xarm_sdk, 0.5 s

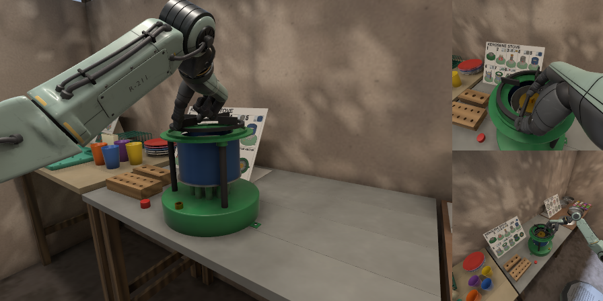R 675 44 278, 6 58 -81, 100 0 7, 34, tips 20 19 148, 19 91 150, 8 54 76, -14 52 68. Base. Camera 234 -412 357, 76 60 -25, 61 -79 -3
arm.set_servo_cartesian([675.5, 44.0, 277.7, 174.7, -35.3, 93.0])
arm.set_gripper_position(253)
arm.move_thumb(19.6, 19.4, 148.5)
arm.move_index(19.2, 91.3, 149.8)
arm.move_middle(8.1, 54.3, 75.5)
arm.move_ring(-13.6, 52.1, 67.7)
base.move(0.0, 0.0, 0.0)

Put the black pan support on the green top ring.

arm.set_servo_cartesian([674.9, 44.9, 262.5, 174.3, -35.4, 93.1])
arm.set_gripper_position(142)
arm.move_thumb(20.8, 42.7, 144.5)
arm.move_index(22.6, 67.4, 144.9)
arm.move_middle(8.2, 53.9, 75.8)
arm.move_ring(-13.6, 52.2, 67.7)
base.move(-0.1, 0.0, 0.0)
